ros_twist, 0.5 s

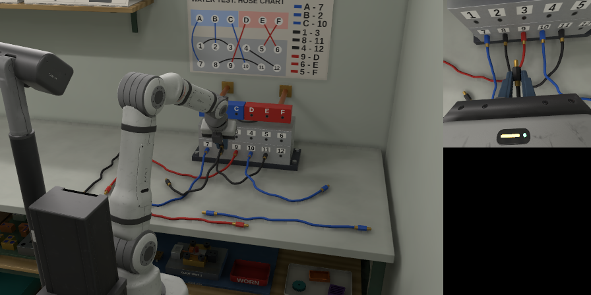R 613 -60 999, 51 7 -86, 13 -99 0, 15. Base. Camera -847 -581 1739, 85 30 -44, 33 -94 -1

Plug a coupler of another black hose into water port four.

twist: {linear: {x: 0.160, y: -0.119, z: -0.043}, angular: {x: 0.00, y: -0.01, z: -0.03}}
gripper: {position: 0.000}
cmd_vel: {linear: {x: 0.000, y: 0.000}, angular: {z: 0.000}}
